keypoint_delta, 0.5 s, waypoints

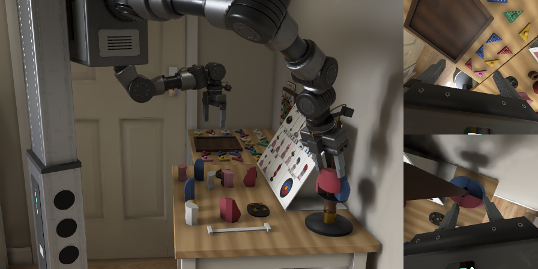R 339 378 1050, 31 93 21, 60 -2 -80, 56. L 54 415 1724, 0 100 0, 53 0 -85, 110. Base. Camera 556, 0 26 96, 100 -1 0

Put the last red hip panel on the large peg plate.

R499514501504499496498499503 L500500500 B500500500
